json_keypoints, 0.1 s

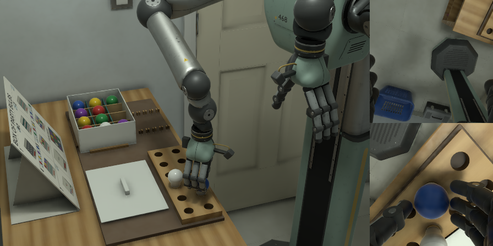R 416 -32 83, 0 1 -100, 84 55 0, 46, tips 0 -33 145, 23 31 146, 0 31 147, -23 31 146. L 396 297 446, 0 0 -100, 0 -100 0, 126, tips 0 76 145, 23 -74 147, 0 -74 147, -23 -74 147. Base. Camera 1145 987 1014, -47 -72 -51, -84 55 0
{"right": {"points": [416.5, -33.3, 202.9, 389.0, -50.2, 82.8, 443.9, -14.5, 83.1], "thumb": [0.0, -32.5, 145.1], "index": [23.0, 30.8, 146.4], "middle": [0.0, 30.7, 146.6], "ring": [-23.0, 30.9, 146.3]}, "left": {"points": [396.3, 296.5, 566.3, 395.9, 223.8, 446.1, 395.8, 369.9, 446.5], "thumb": [0.0, 75.7, 144.9], "index": [23.0, -74.0, 146.6], "middle": [0.0, -74.0, 146.6], "ring": [-23.0, -74.0, 146.6]}, "base": [0.0, 0.0, 0.000]}

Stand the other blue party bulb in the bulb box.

{"right": {"points": [416.4, -33.5, 202.2, 389.0, -50.4, 82.1, 444.0, -14.6, 82.4], "thumb": [0.0, -33.1, 145.0], "index": [23.0, 30.9, 146.3], "middle": [0.0, 30.8, 146.5], "ring": [-23.0, 31.0, 146.2]}, "left": {"points": [396.2, 296.6, 566.3, 395.9, 223.8, 446.1, 395.7, 369.9, 446.5]}}
